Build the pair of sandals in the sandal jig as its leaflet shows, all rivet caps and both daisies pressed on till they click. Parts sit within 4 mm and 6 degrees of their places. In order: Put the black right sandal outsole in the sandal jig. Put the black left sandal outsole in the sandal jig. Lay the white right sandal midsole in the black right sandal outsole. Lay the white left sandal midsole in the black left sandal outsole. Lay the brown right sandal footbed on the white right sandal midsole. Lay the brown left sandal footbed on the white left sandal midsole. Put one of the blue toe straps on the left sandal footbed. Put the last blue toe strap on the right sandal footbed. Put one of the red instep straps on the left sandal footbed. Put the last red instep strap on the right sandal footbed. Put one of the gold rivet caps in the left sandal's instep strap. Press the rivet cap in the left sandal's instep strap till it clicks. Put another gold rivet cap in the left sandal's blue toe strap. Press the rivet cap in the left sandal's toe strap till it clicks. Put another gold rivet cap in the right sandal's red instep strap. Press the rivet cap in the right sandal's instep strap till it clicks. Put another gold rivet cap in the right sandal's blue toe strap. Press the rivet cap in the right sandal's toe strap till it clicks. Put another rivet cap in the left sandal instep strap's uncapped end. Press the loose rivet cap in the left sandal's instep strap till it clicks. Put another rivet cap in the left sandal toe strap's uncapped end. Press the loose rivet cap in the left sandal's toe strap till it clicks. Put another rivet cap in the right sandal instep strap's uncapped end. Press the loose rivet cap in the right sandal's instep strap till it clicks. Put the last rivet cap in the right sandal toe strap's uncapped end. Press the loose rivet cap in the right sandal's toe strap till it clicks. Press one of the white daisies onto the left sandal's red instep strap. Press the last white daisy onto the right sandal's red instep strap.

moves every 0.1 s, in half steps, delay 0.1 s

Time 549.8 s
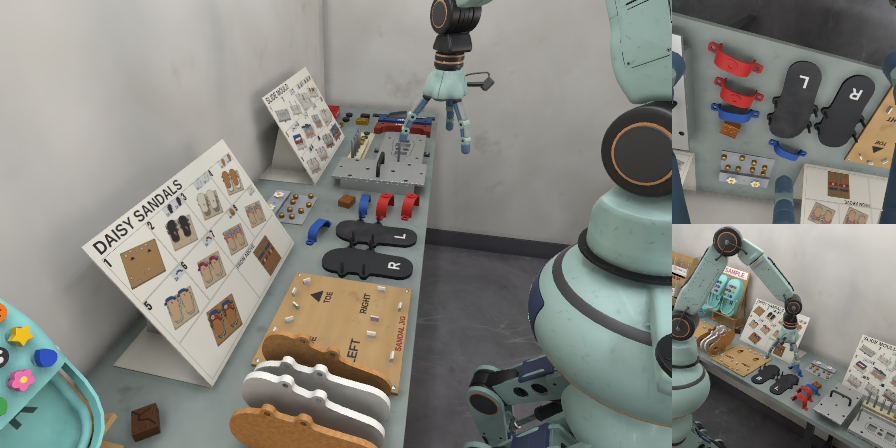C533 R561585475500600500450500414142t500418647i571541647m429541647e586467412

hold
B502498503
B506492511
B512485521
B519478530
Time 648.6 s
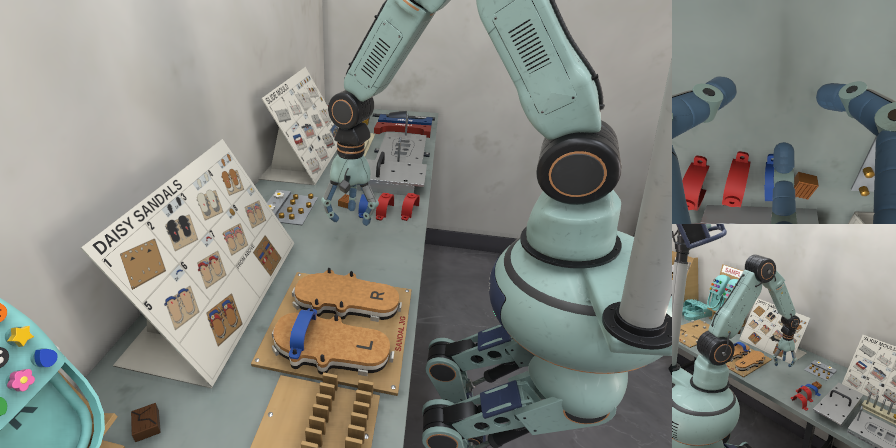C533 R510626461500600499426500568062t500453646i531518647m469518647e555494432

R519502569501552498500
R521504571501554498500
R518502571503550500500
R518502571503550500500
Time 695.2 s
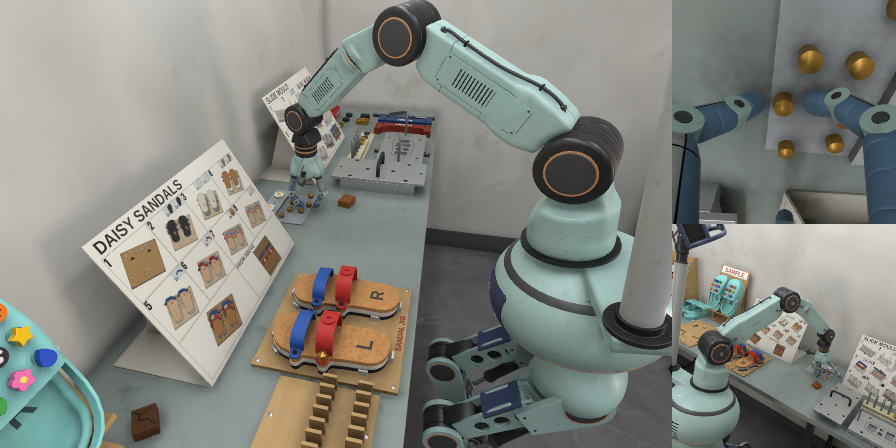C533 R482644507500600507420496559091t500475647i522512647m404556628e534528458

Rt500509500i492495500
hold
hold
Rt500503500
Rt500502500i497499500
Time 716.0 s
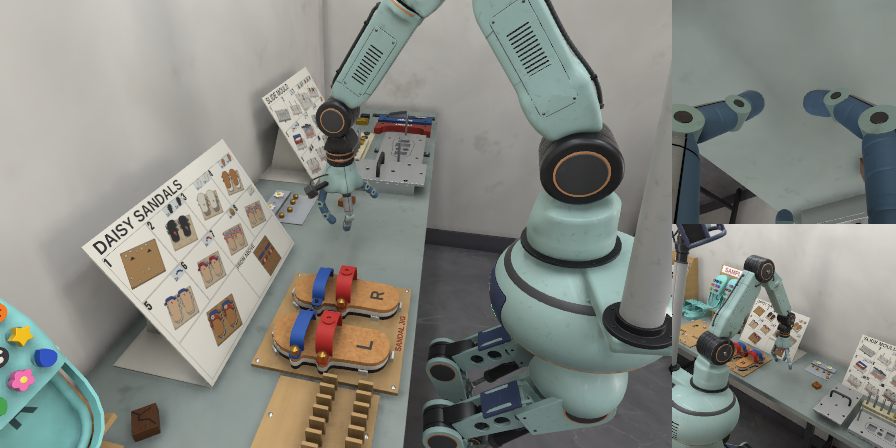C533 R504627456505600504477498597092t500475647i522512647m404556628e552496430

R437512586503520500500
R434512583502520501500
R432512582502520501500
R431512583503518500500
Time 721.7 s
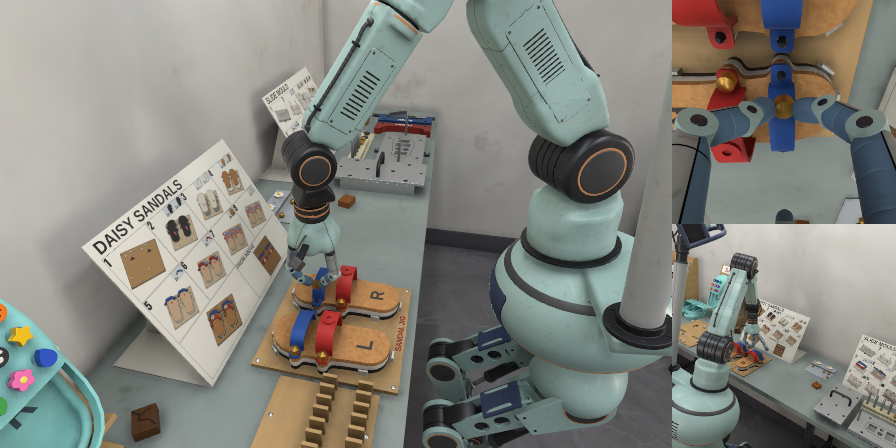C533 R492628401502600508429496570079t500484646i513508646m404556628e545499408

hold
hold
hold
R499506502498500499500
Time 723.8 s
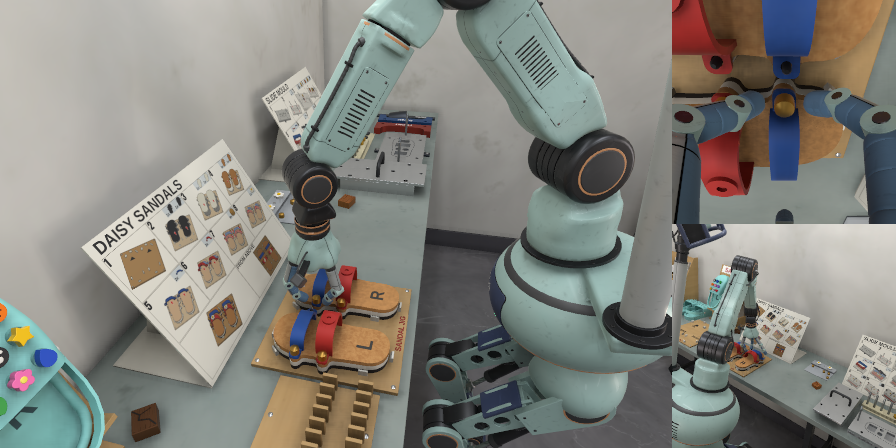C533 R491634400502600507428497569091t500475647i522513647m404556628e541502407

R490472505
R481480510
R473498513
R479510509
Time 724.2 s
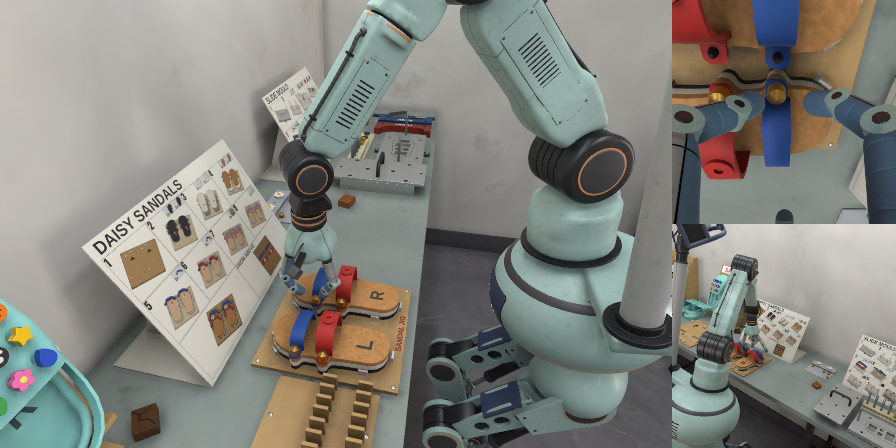C533 R489630401502600507428497569091t500475647i522513647m404556628e542500408

R493512502
R503512497
R504512498
R504516498
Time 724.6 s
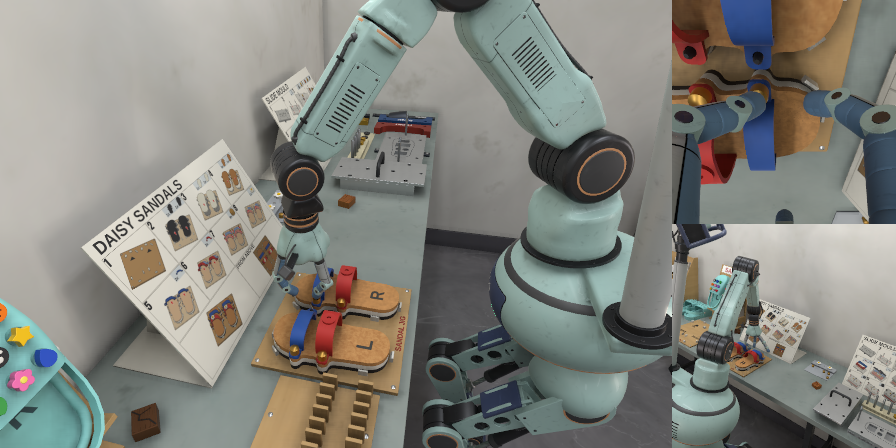C533 R487632402502600506428497569091t500476646i522513647m404556628e540502408

R503518497t500498501
Rt500495502
Rt500492504
Rt500489506
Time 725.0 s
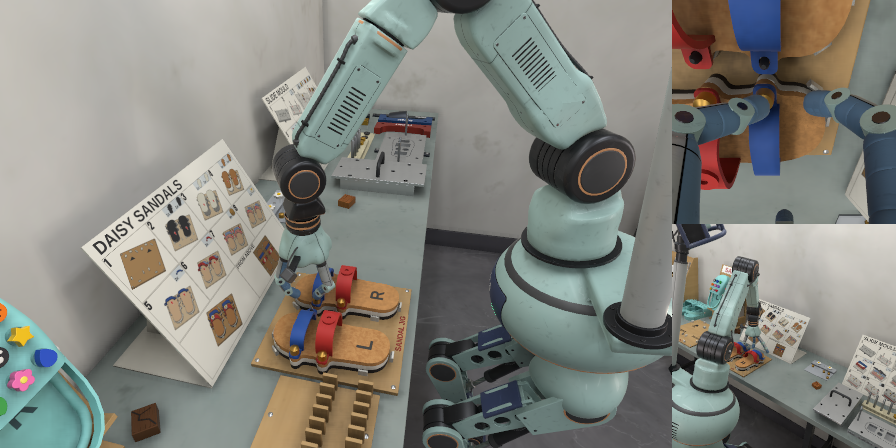C533 R488633401502600506428498569089t500479644i522513647m404556628e540503408

Rt500486507
R499512502t500485506
R500488503t500492502
R502460507502496501500t500504498
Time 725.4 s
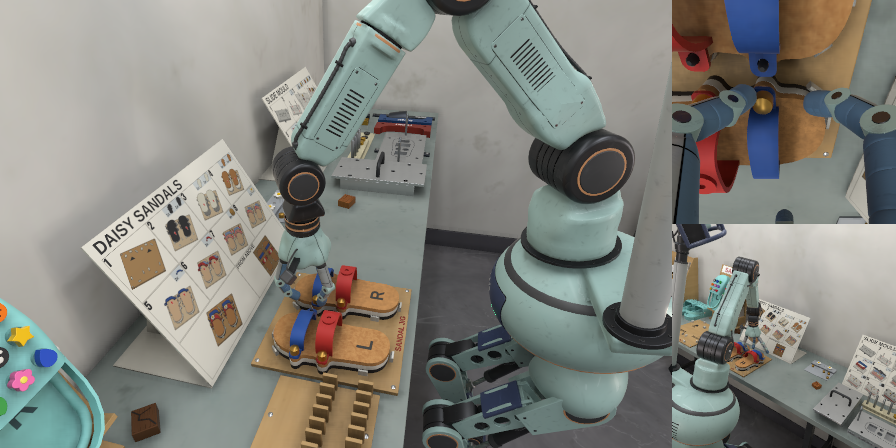C533 R487634401502600506428497569098t500466651i522513647m404556628e539503408

R506452526500480500500t500510496
R509460550498464499500
R511478564498454499500t500506498
R511496570498450499500t500503499
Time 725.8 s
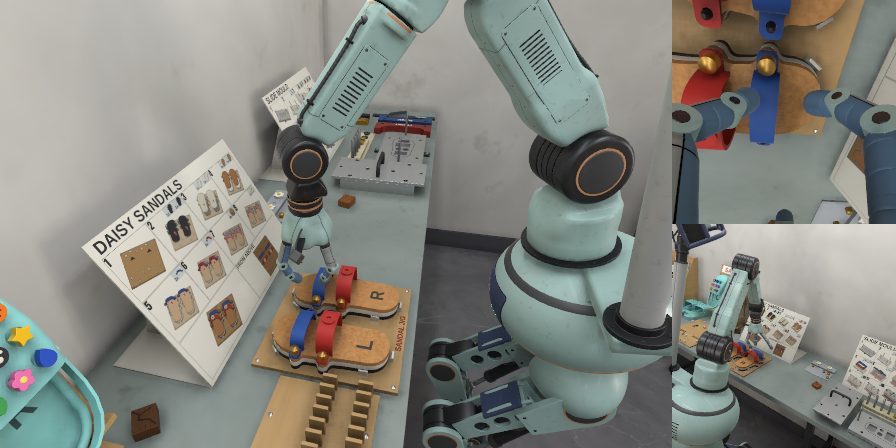C533 R489625407501600506419498558093t500472648i522513647m404556628e546498411

R512504569497450497500
R514506570500450497500
R512506571498448499500
R512506569498450499500
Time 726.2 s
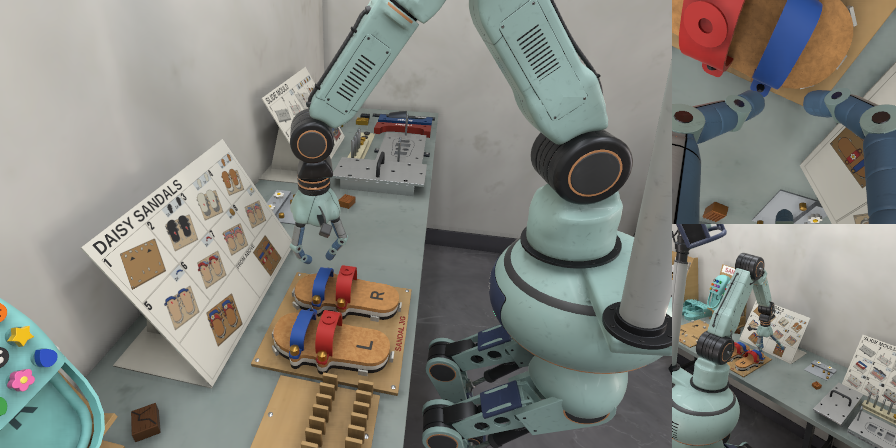C533 R492625422501600504403500523092t500475647i522513647m404556628e548496417

R512506569500450500500
R511506570500448500500
R508506570498450499500
R507508572498450499500
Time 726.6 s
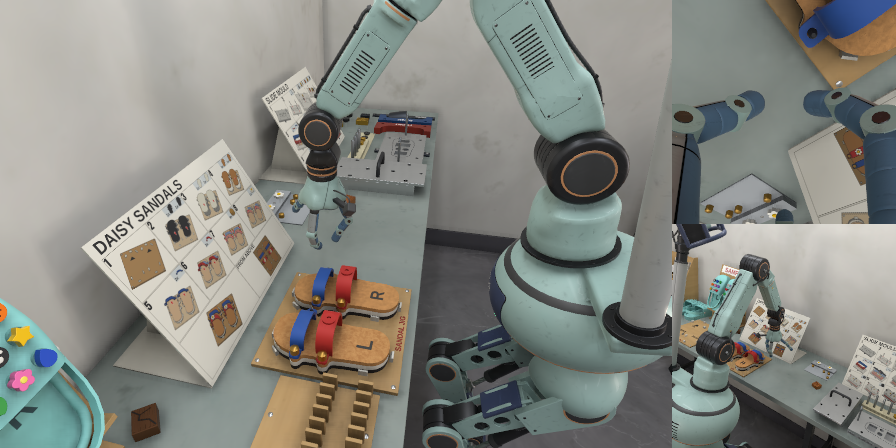C533 R494626437499600502401500485092t500475647i522513647m404556628e549497424

R505508571500450500500
R501506572502448501500
R497506574500448500500
R494506574500450500500
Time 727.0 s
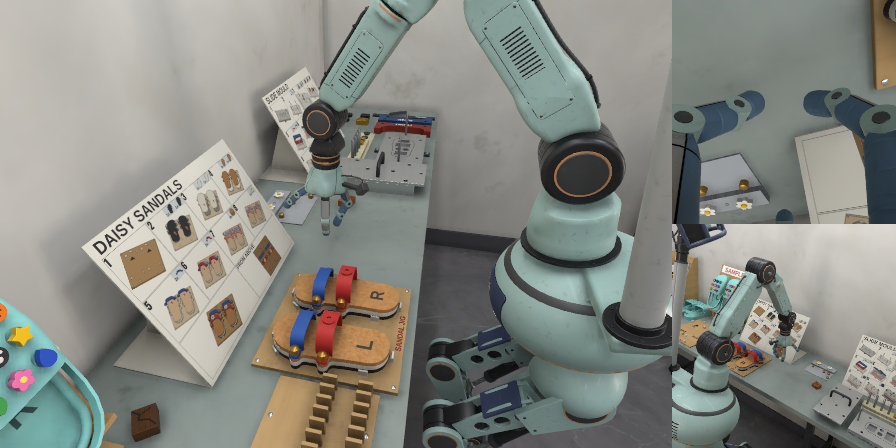C533 R495628453499600501414499449092t500475647i522513647m404556628e548499431

R490506576499450502500
R487506576500448503500
R483506575502450501500
R482506577502450501500
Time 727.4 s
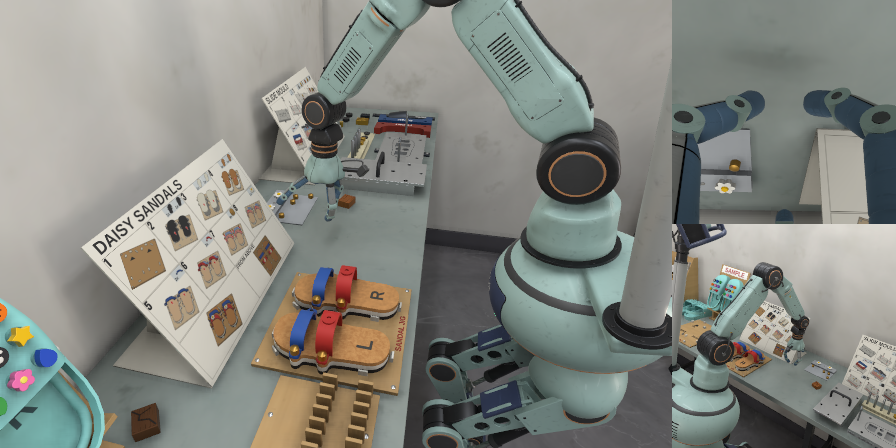C533 R494629470498600499440498420092t500475647i522513647m404556628e546503439

R479508577500450503500
R479508577500450503500
R478506578500448503500
R477506575500450503500
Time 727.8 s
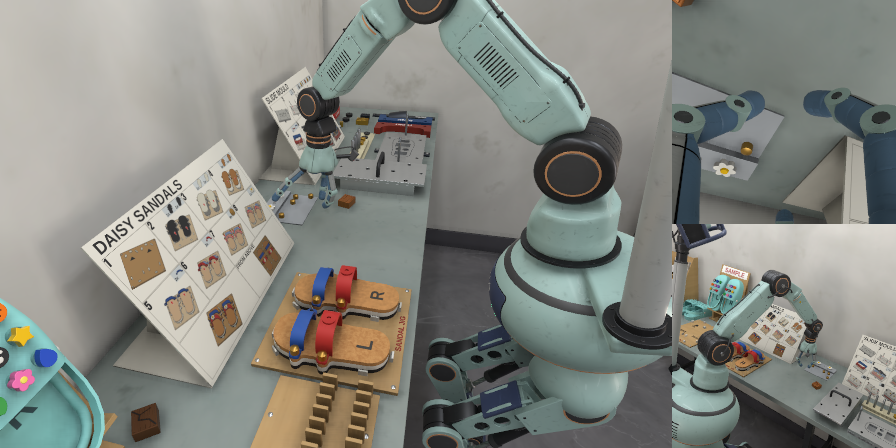C533 R489631487497600497474497403092t500475647i522513647m404556628e542510448

R478506578500450503500
R478508578502450504500
R479510577502450504500
R480516572502454504500
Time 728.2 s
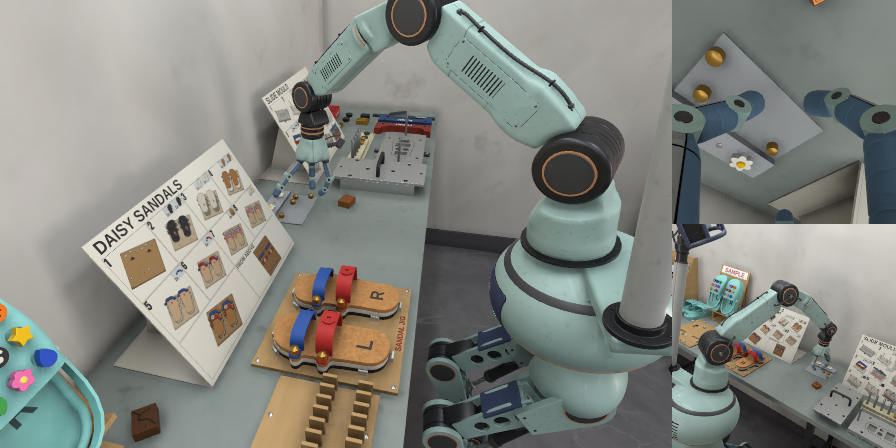C533 R485632504497600495513496401092t500475647i522513647m404556628e540521458

R484526555500464503500
R490532533500478503500
R495522515
R500508503502498501500
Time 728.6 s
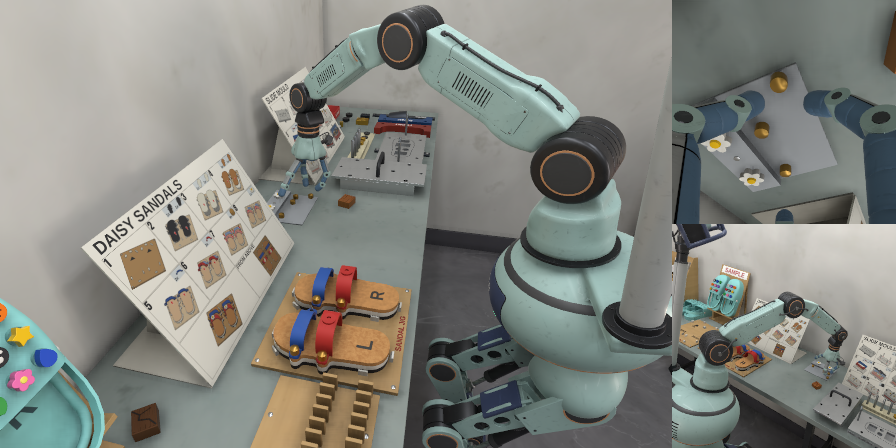C533 R481637516496600494539496408092t500475647i522513647m404556628e537532465

hold
hold
R498514499
R497526497500502500500
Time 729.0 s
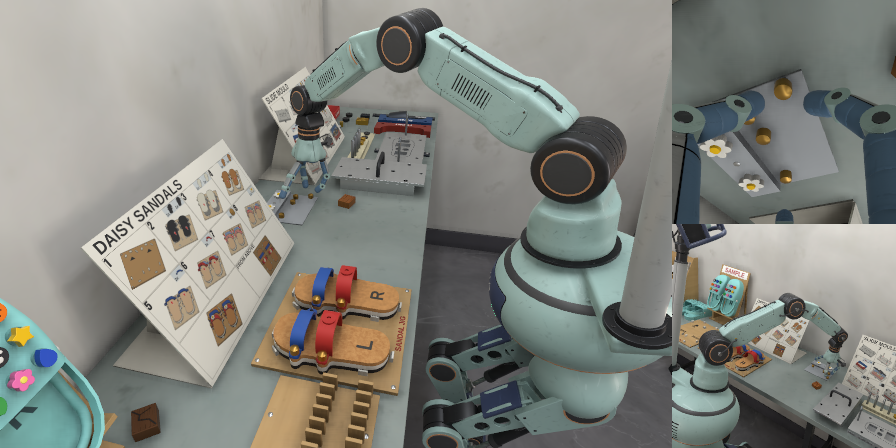C533 R481638516496600495540497408092t500475647i522513647m404556628e537533466

R498528499
R500520500
R500510500
hold
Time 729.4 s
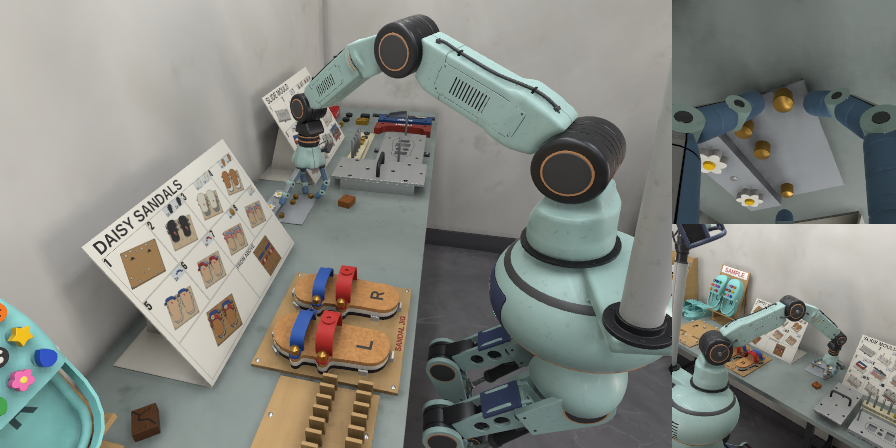C533 R481643516496600495539497408092t500475647i522513647m404556628e536536467

hold
R500500500t500510500i492495500
hold
hold
Ri496498500
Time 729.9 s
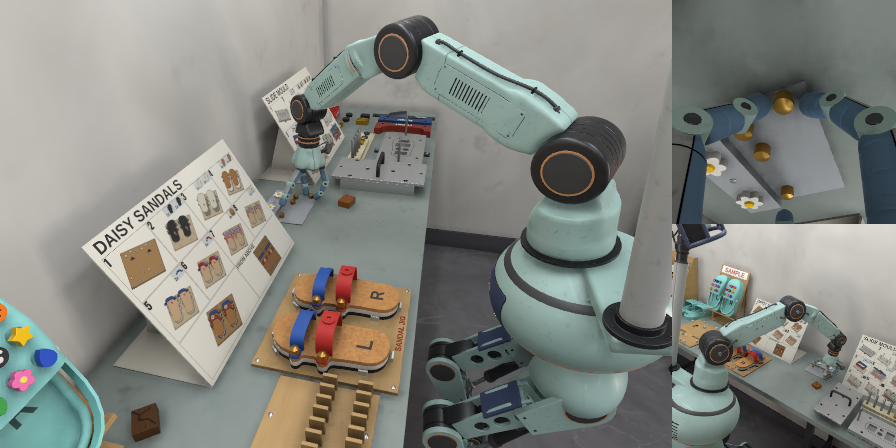C533 R481644516496600495539497408083t500482647i517510647m404556628e536536467

Ri497498500
Rt500502499i495497499
Rt500502498i494496498
Rt500503498i494496497
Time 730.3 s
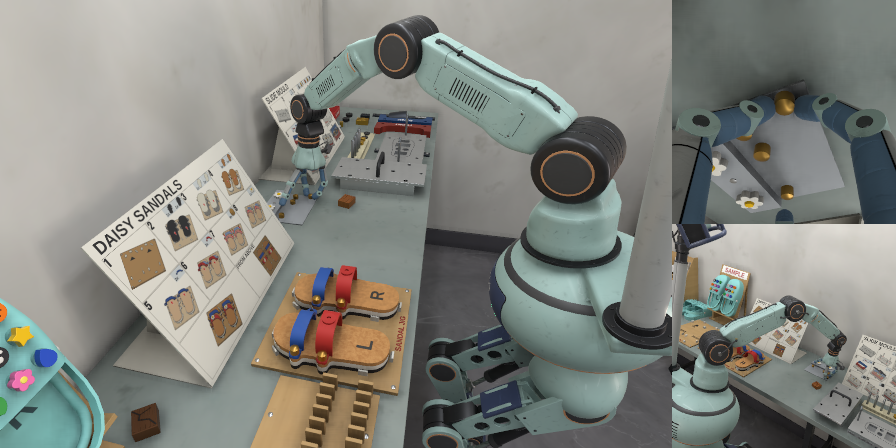C533 R481644516496600495539497408080t500484647i514509648m404556628e536536467

Rt500503497i495495496
Rt500504498
hold
hold
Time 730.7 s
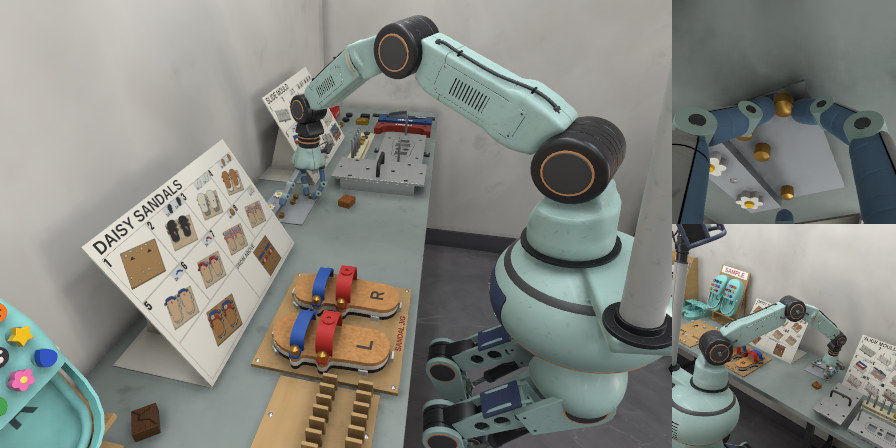C533 R481644516496600495539497408078t500484646i511508646m404556628e536536467

R500486500
R501470496
R504456477500498500500
R509450453500496500500
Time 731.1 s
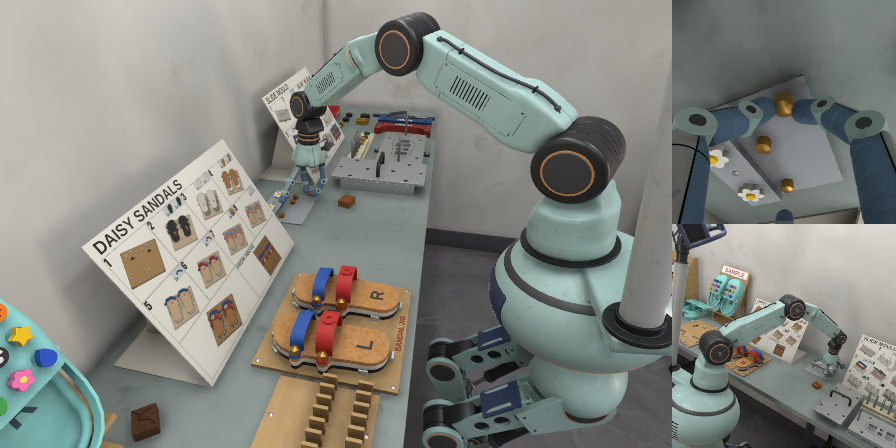C533 R481640516495600495539497408078t500484646i512508646m404556628e537534466

R511454425500494500500
R516468405498492499500
R518478397498490499500
R518484397498490499500
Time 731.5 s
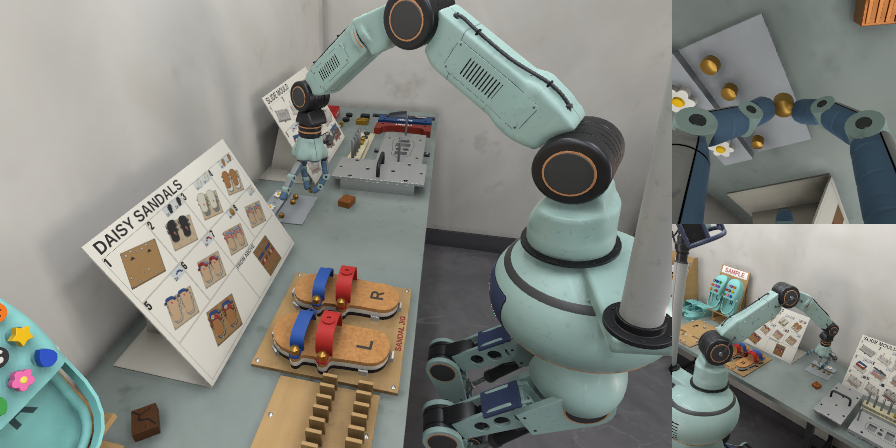C533 R483631501495600495543497410078t500484646i512508646m404556628e540519456

R516488395498490499500
R516488392498490499500
R518486394498490499500
R518486397500492500500
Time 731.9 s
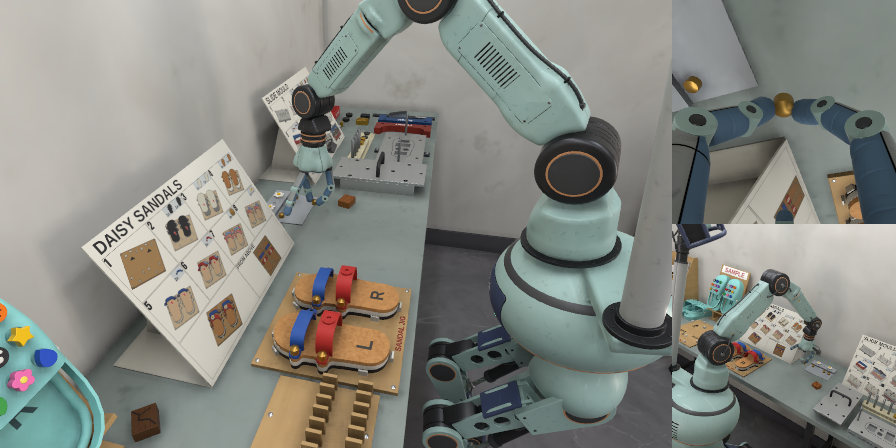C533 R487628478496600495550497414078t500484646i512508646m404556628e543508444

R518486397500492500500
R516486395498490499500
R516488395498490499500
R518488397497492500500
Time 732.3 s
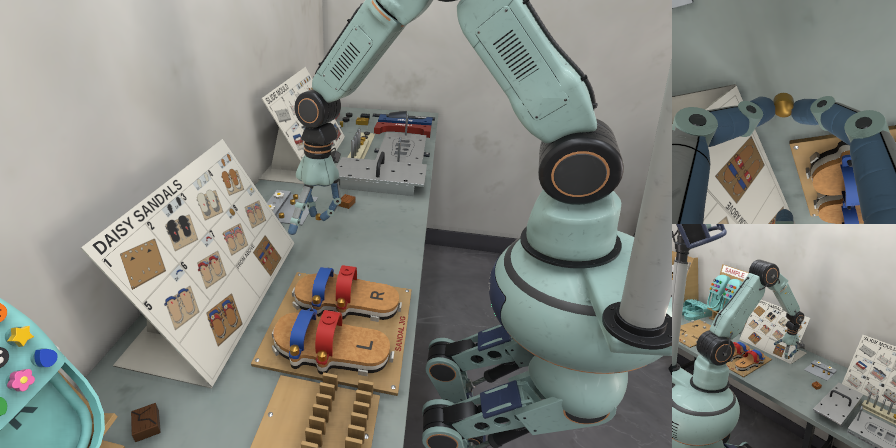C533 R490625454496600495556498417078t500484646i512508646m404556628e547500432

R518486394497490500500
R516486398498490499500
R516488398498492499500
R516486395497492500500
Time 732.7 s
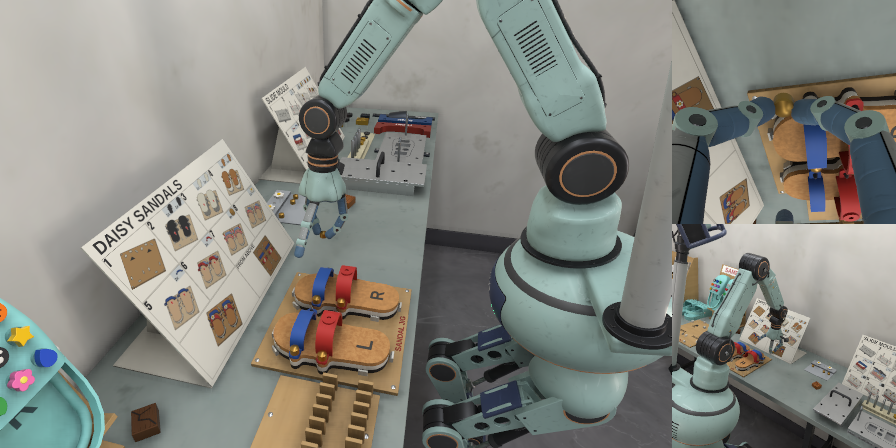C533 R494622431497600495562498421078t500484646i512508646m404556628e552494423

R518486394497490500500
R518488394498490499500
R518492394498490499500
R516500395497492500500
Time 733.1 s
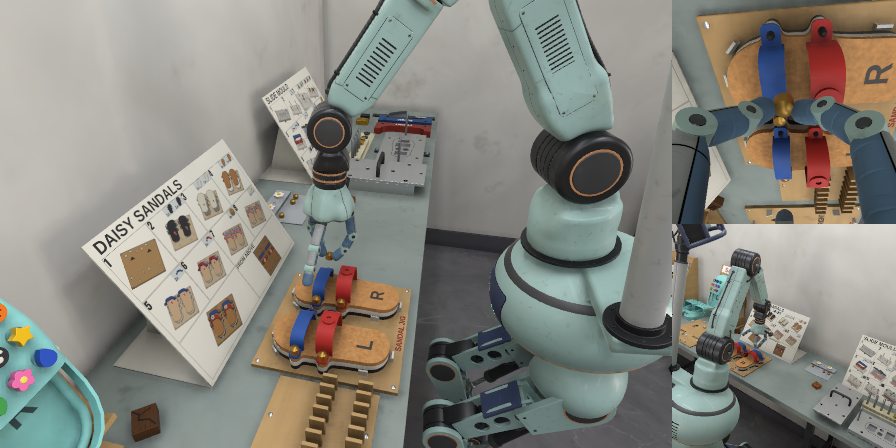C533 R497620408497600494567498426078t500484646i512508646m404556628e556491415

R513522411497492500500
R510542427498492499500
R505550457
R502548483
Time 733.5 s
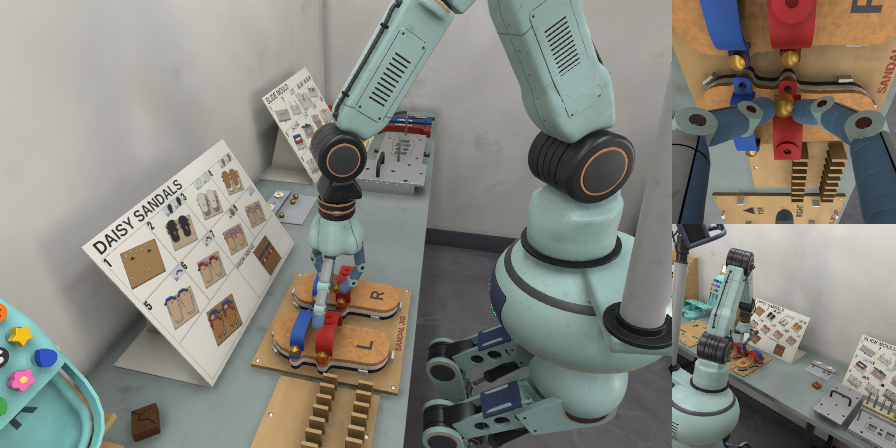C533 R500624388498600494572497430078t500484646i512508646m404556628e553493407

R501530496
hold
hold
hold
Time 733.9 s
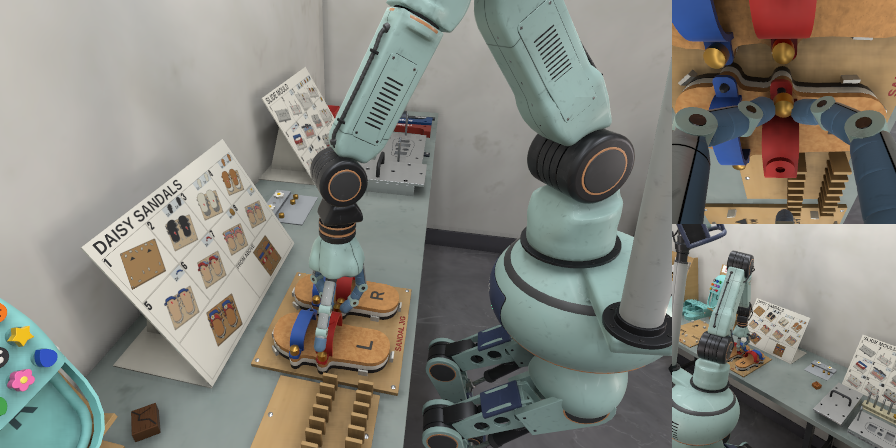C533 R500630386498600493572497430078t500484646i512508646m404556628e548496406

R497508500
R497516500499500502500
R497518500
R500514500
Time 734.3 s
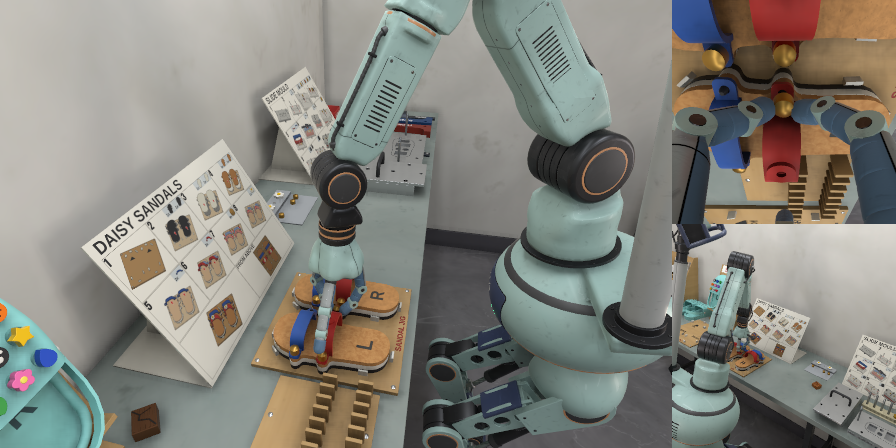C533 R500632386498600493572497430078t500484646i512508646m404556628e547497405

hold
R500502500
hold
hold
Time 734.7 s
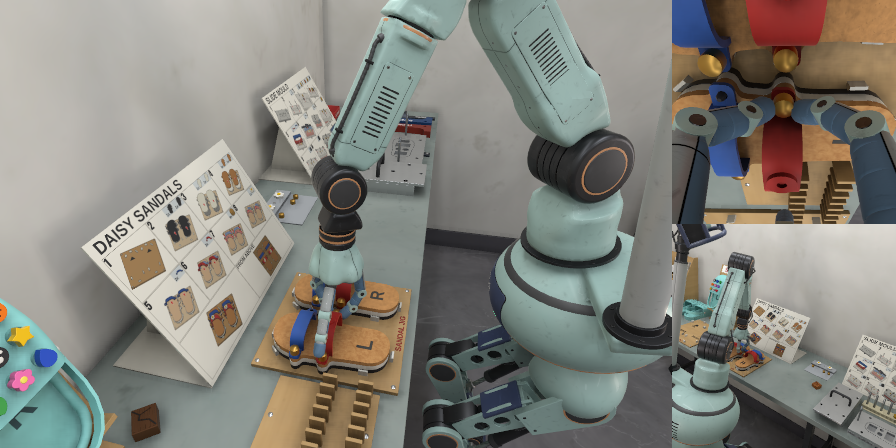C533 R500634386497600493572497430078t500484646i512508646m404556628e546498405

Rt500487500i508505499
Rt500487499
Rt500488497i508505498
Rt500496500i508504501
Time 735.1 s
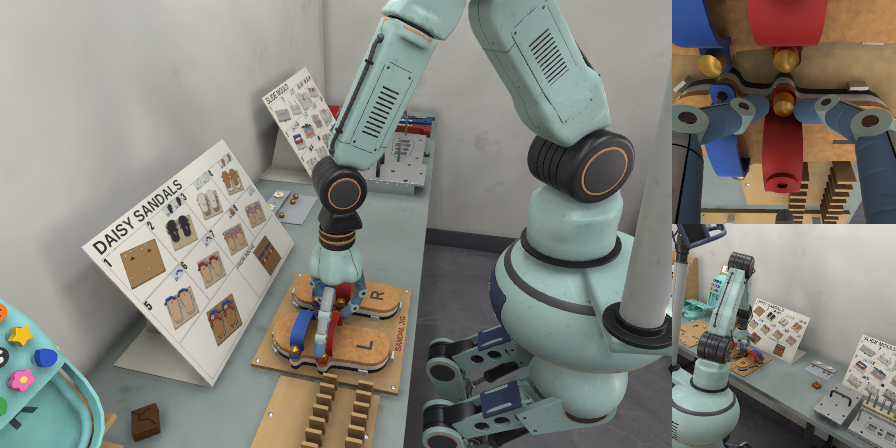C533 R500634386497600493572497430087t500475646i516511645m404556628e546498405

Rt500502502i504501502
Rt500504502
Rt500504501i500499501
hold
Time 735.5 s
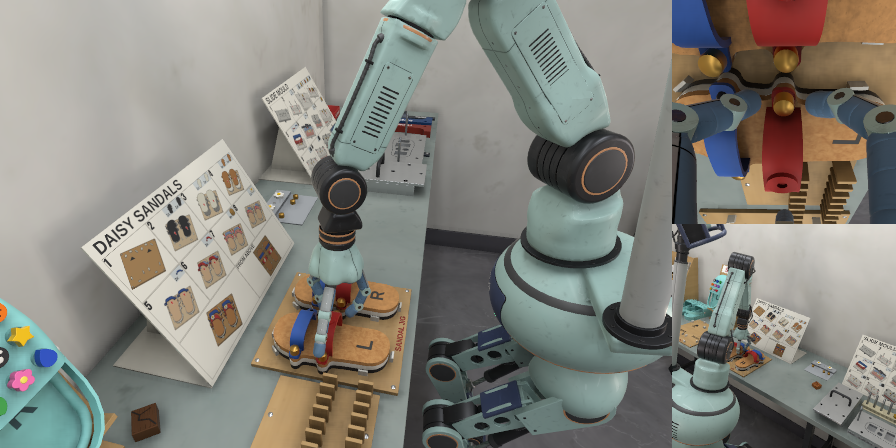C533 R500634386497600493572497430093t500473646i522514646m404556628e546498405

Ri499499500
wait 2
R504484498
R510472495
R520480489
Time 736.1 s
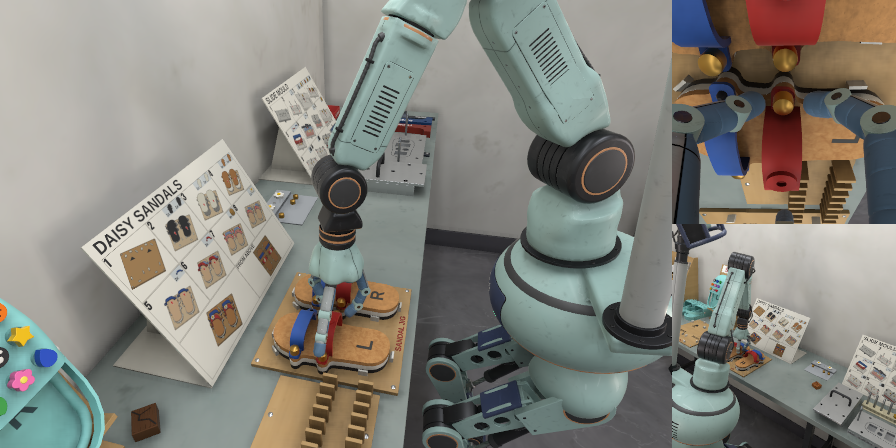C533 R500633386498600493572497430091t500475646i521513646m404556628e547497405

R527498484
R518508489
R507512498
R500512503
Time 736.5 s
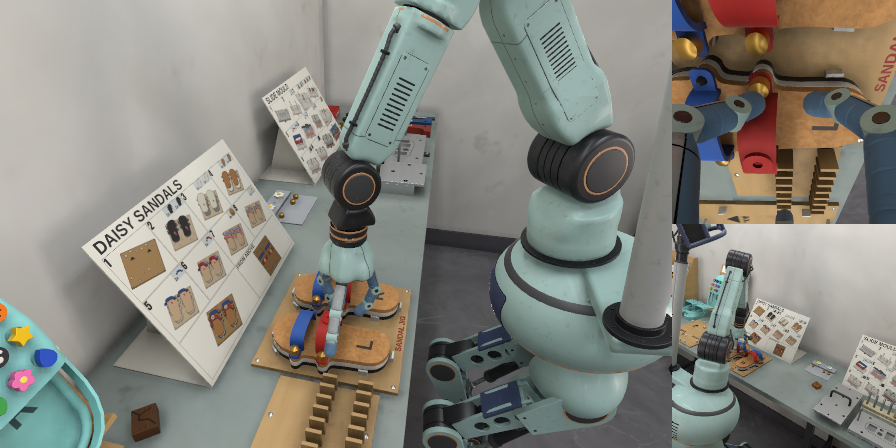C533 R505631383497600493572497430091t500475646i521513646m404556628e550495405

R497512503
R497516503t500498502
R497518503t500496503
Rt500492504
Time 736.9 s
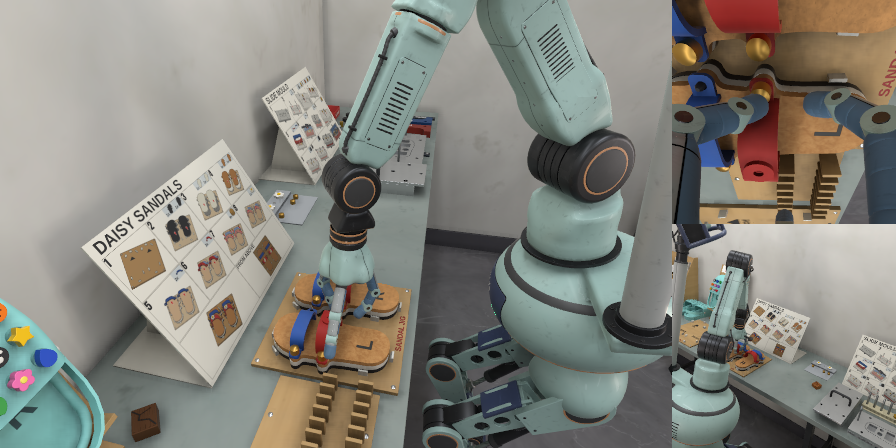C533 R504632384497600493572498430089t500479645i521513646m404556628e549496405

Rt500487506
Rt500482507
Rt500478507
R501514498t500475507
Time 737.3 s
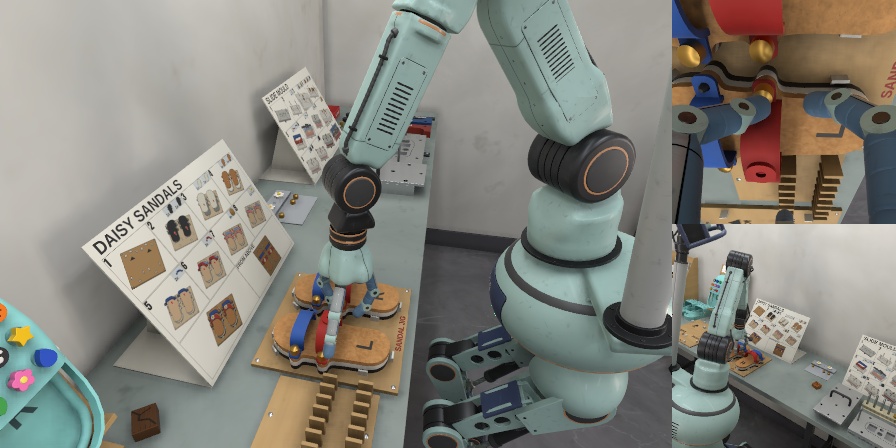C533 R504632384496600494572498430088t500480645i521513646m404556628e549496405

R500496500t500474506
R499472504t500474504
R497442519500504497500t500497499
R498426536500508497500t500515497
